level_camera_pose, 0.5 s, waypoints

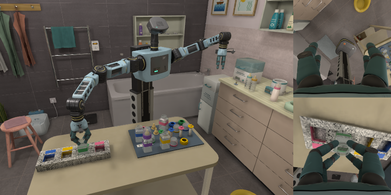R -359 639 818, 0 100 0, -89 0 -45, 17, tips 19 -15 130, 19 18 130, -19 17 130, -19 -14 130. L 582 388 1434, 0 100 0, -30 0 -95, 112, tips 19 66 131, 19 -66 131, -19 -66 131, -19 66 131. Base. Camera 757, 0 42 91, 100 0 0
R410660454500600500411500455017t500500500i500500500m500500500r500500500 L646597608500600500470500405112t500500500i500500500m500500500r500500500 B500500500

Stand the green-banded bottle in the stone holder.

R410659454500600500411500455030t500491500i500507500m500507500r500490500 L645597608500600500470500405112
